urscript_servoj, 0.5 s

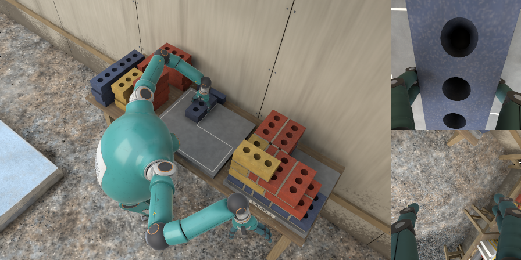R joints 102 134 -60 105 -79 97 -155, 308 -595 467, 26 -26 -93, 85 -39 35, 126, tips 0 -75 146, 12 74 147, -12 74 147. L joints 83 82 -87 100 -92 67 -18, 457 392 77, -4 7 -100, 57 -82 -8, 98, tips 0 61 145, 12 -54 147, -12 -54 147. Torso joints 436. Base. Camera -59 -910 1704, 21 56 -80, 95 -30 4
servoj([1.7717, 2.3346, -1.0480, 1.8308, -1.3712, 1.6976, -2.7030]) # right
rq_move(0) # right
set_thumb([0.000, -0.075, 0.146]) # right
set_index([0.012, 0.074, 0.147]) # right
set_middle([-0.012, 0.074, 0.147]) # right
servoj([1.4525, 1.4343, -1.5123, 1.7404, -1.6102, 1.1684, -0.3055]) # left
rq_move(57) # left
set_thumb([0.000, 0.061, 0.145]) # left
set_index([0.012, -0.054, 0.147]) # left
set_middle([-0.012, -0.054, 0.147]) # left
set_torso([0.436])
set_base([0.000, 0.000, 0.0000])

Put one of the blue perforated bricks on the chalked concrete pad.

servoj([1.7720, 2.3349, -1.0467, 1.8306, -1.3708, 1.6985, -2.7034]) # right
servoj([1.4560, 1.4405, -1.5107, 1.7473, -1.6059, 1.1727, -0.3057]) # left
rq_move(10) # left
set_thumb([0.000, 0.071, 0.145]) # left
set_index([0.012, -0.068, 0.147]) # left
set_middle([-0.012, -0.068, 0.147]) # left
set_base([0.000, 0.000, 0.0003])
